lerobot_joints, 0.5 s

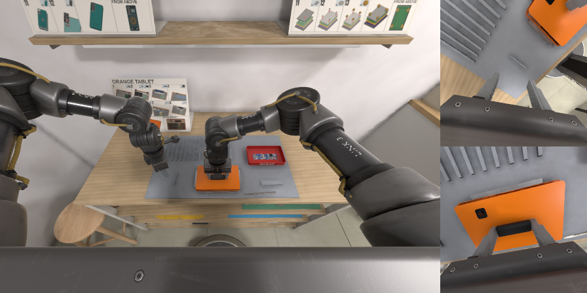R joints 84 -4 -111 91 -69 -7 4, 437 11 43, 0 0 -100, 1 -100 0, 69. L joints 99 33 -120 119 -64 -6 -71, 440 237 112, 0 0 -100, -90 -43 -1, 60. Torso joints 779. Base. Head 0 52. Camera 125 1 668, 61 0 -79, 0 -100 0
{"right_j1.pos": 83.9, "right_j2.pos": -3.7, "right_j3.pos": -111.3, "right_j4.pos": 91.3, "right_j5.pos": -69.1, "right_j6.pos": -6.5, "right_j7.pos": 4.1, "right_grip.pos": 63, "left_j1.pos": 99.1, "left_j2.pos": 32.6, "left_j3.pos": -120.3, "left_j4.pos": 119.4, "left_j5.pos": -64.3, "left_j6.pos": -5.6, "left_j7.pos": -71.2, "left_grip.pos": 54, "t1.pos": 779.4, "forward.pos": 0.0, "left.pos": 0.0, "turn_left.pos": 0.0, "pan.pos": 0.0, "tilt.pos": 52.1}

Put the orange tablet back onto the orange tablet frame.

{"right_j1.pos": 83.3, "right_j2.pos": -4.0, "right_j3.pos": -111.7, "right_j4.pos": 90.0, "right_j5.pos": -68.6, "right_j6.pos": -6.9, "right_j7.pos": 3.2, "right_grip.pos": 54, "left_j1.pos": 99.1, "left_j2.pos": 32.6, "left_j3.pos": -120.3, "left_j4.pos": 119.4, "left_j5.pos": -64.2, "left_j6.pos": -5.6, "left_j7.pos": -71.3, "left_grip.pos": 54, "t1.pos": 779.4, "forward.pos": 0.0, "left.pos": 0.0, "turn_left.pos": 0.0, "pan.pos": 0.0, "tilt.pos": 52.0}
